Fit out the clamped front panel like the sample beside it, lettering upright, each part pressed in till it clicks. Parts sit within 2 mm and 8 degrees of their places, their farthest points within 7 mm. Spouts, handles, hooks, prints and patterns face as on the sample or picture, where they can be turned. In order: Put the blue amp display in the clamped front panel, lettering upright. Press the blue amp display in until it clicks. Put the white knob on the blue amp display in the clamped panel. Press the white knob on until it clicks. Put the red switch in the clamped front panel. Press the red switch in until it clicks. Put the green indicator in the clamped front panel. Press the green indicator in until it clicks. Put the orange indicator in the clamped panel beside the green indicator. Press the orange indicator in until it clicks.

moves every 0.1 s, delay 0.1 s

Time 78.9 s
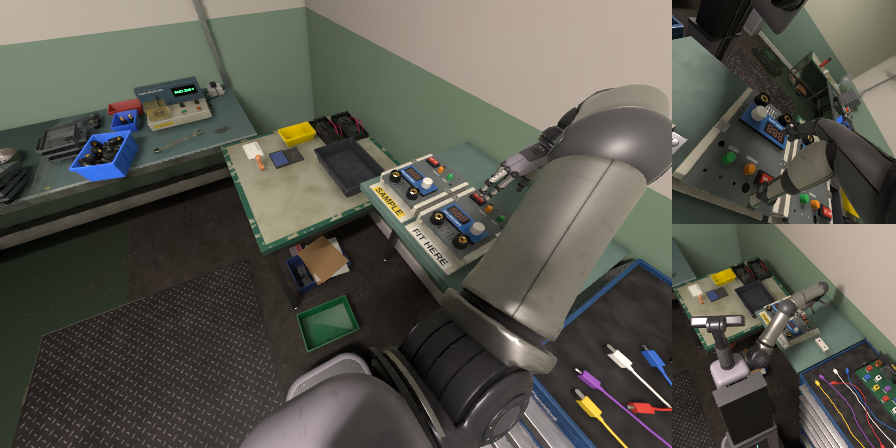C553 R600594345500600500403500477081t513491604i520588605m505589605r492534556e572537302 E474554

R475462486
R476469486
R480476488
R486485492
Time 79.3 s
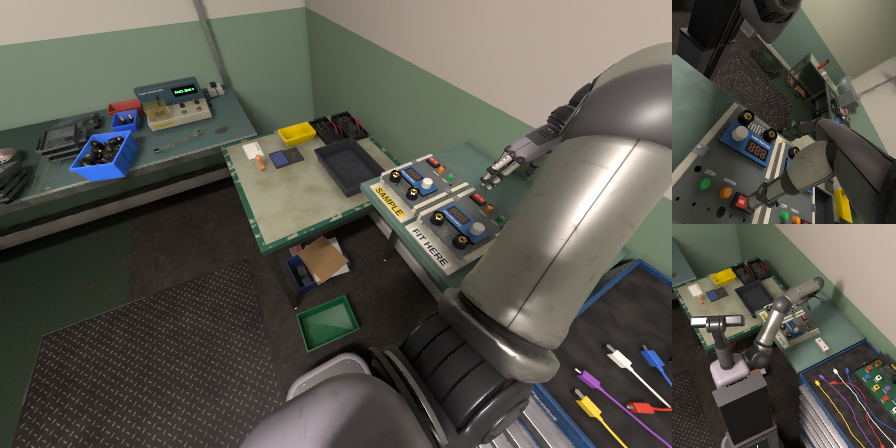C553 R593583341500600500403500477081t513490604i520589604m505590605r492534556e566527298 E474554

R492491496500500500500
R496496498
hold
hold
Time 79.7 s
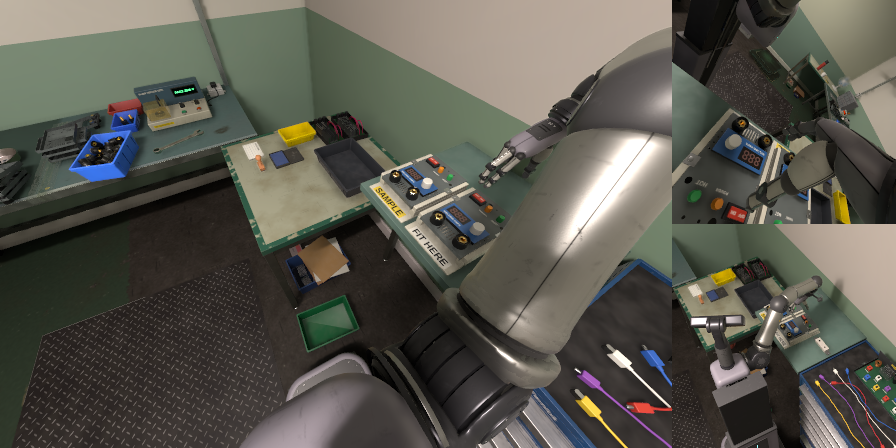C553 R590580340500600500403500477081t513490604i520589604m505590605r492534556e563523296 E474554

hold
hold
hold
hold
